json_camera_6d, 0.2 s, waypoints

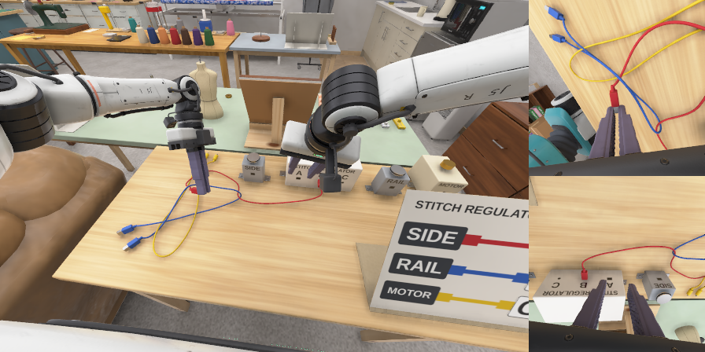R 92 -13 472, -3 29 96, -97 -23 4, 38. L -170 37 527, 13 97 20, 36 -24 90, 7. Base. Head 6 48. Camera 1346, 0 -67 -74
{"right": {"position": [0.092, -0.013, 0.472], "rotation": [-0.230, 0.929, -0.290, -0.973, -0.229, 0.036], "gripper": 0.038}, "left": {"position": [-0.170, 0.037, 0.527], "rotation": [-0.925, 0.040, 0.377, 0.358, -0.237, 0.903], "gripper": 0.007}, "base": [0.000, 0.000, 0.000], "head": [0.106, 0.839]}

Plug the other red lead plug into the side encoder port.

{"right": {"position": [0.088, -0.003, 0.473], "rotation": [-0.271, 0.927, -0.257, -0.962, -0.273, 0.032], "gripper": 0.038}, "left": {"position": [-0.152, 0.033, 0.532], "rotation": [-0.951, 0.211, 0.226, 0.189, -0.184, 0.965], "gripper": 0.000}, "base": [0.000, 0.000, 0.000], "head": [0.106, 0.839]}
